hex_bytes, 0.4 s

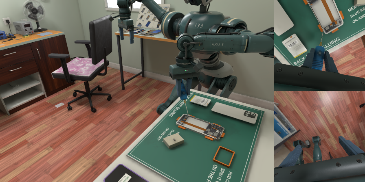R -78 299 1176, 0 100 0, -54 0 84, 110. L 175 408 687, 2 100 -9, -99 0 -16, 29. Base. Camera 492, -3 49 87, 100 5 0

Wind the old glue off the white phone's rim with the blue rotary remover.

8008008008008008000008207D5817800800800FFD800800800
